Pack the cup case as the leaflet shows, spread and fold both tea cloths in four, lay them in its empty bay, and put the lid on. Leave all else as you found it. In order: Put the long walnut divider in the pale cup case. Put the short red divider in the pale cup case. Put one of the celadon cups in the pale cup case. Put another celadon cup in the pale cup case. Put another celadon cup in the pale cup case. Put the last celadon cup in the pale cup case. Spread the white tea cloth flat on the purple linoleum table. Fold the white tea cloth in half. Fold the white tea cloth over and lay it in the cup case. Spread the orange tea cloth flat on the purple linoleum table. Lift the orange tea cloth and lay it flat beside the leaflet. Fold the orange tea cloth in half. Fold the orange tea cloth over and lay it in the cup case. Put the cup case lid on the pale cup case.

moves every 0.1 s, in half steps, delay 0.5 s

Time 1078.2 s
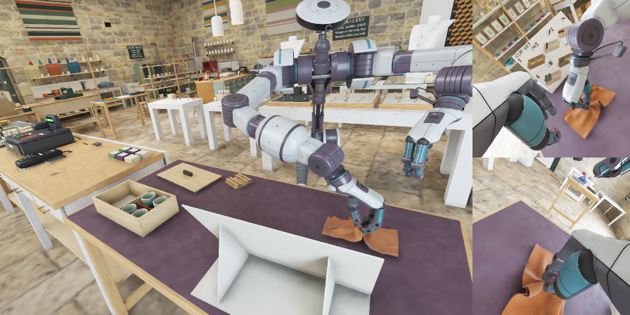C523 R586634404501600499583498445000t521545654i532560654m505560654e493552501 L618587403500600500581500559026t521465653i530420655m506419654e735525479

R500500500
hold
hold
hold
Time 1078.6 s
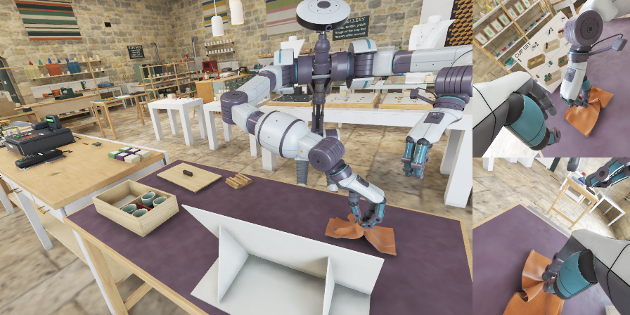C523 R587631404501600499583498445000t521545654i532560654m505560654e492549500 L618587403500600500581500559026t521465653i530420655m506419654e735525479

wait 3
R500462500
R498424501
R491402505e479444506
R481416515502504499500e472446512
R469438523502516499500
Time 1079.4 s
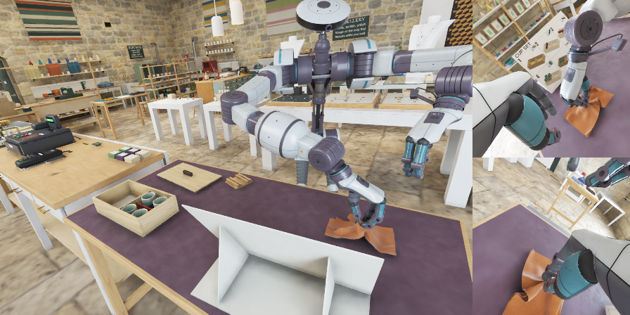C523 R586631404501600499583498445000t521545654i532560654m505560654e492549500 L618587403500600500581500559026t521465653i530420655m506419654e735525479

R455462531502530499500
R442482539500538500500
R435488543500540500500
R434494545502540499500e440472552
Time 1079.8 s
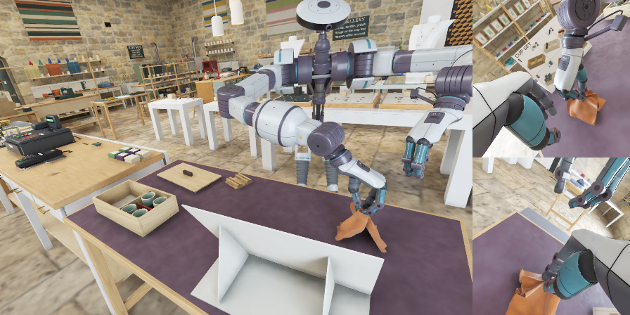C523 R585616405501600499583498445000t521545654i532560654m505559654e490543501 L619587403500600500581500559026t521465653i530420655m506419654e735525479

R432494546502540499500m501492496
R434494547502538499500
R434494547501538502500
R432496546501540502500
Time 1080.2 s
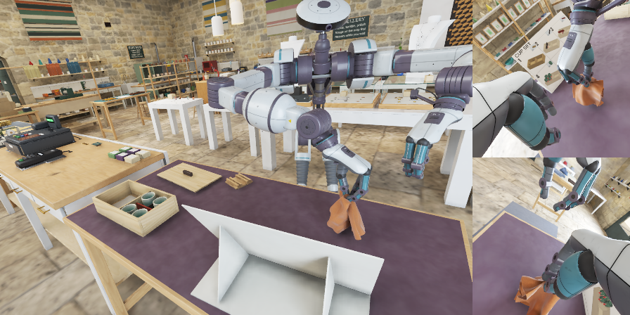C523 R576609412501600499570498428000t521545654i532560654m505559654e480534508 L618587403500600500581500559026t521465653i530420655m506419654e735525479

R432498546501540502500e457498555
R432496548502540499500e459496555
R434494547502538499500e463498554
R434498547502538501500i496483492e465504553
